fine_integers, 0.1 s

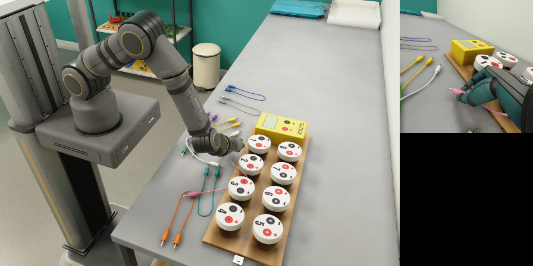R 445 147 31, -30 44 -84, 83 56 0, 2, tips 14 30 105, 13 50 106, 6 38 53. Base. Camera 653 -598 730, -30 71 -63, 92 38 -1
44504,14749,3084,-12223,-23172,-3546,175,1421,2979,10488,1294,5048,10604,564,3781,5330,0,0,0

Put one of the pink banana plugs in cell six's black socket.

45176,11977,5738,-10859,-25414,-2320,0,1496,3790,10256,1398,4239,10375,562,3795,5340,1,3,0
